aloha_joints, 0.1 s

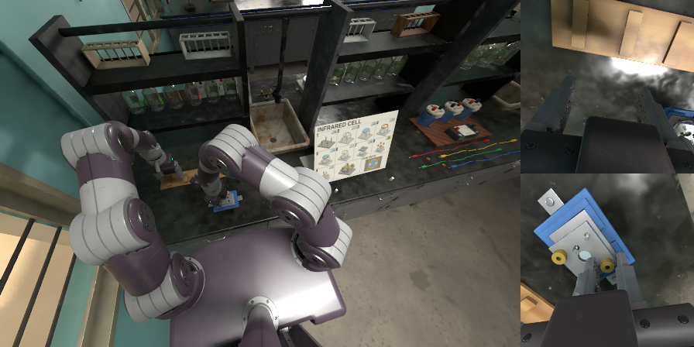R joints -43 35 31 87 0 26 157, 360 85 54, 1 0 -100, -91 41 0, 23. L joints 11 34 28 75 0 42 -11, 506 273 114, -1 0 -100, -1 -100 0, 75. Torso joints 800. Base. Camera 10 -15 782, 52 -13 -84, -24 -97 0
[0.184, 0.601, 0.494, 1.314, -0.003, 0.737, -0.189, 0.79, -0.743, 0.611, 0.549, 1.518, -0.007, 0.457, 2.747, 0.25, 0.800, 0.000, 0.000, 0.000]

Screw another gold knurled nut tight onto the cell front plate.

[0.184, 0.601, 0.494, 1.314, -0.003, 0.737, -0.189, 0.79, -0.740, 0.613, 0.547, 1.516, -0.002, 0.460, 2.251, 0.25, 0.800, 0.000, 0.000, 0.000]
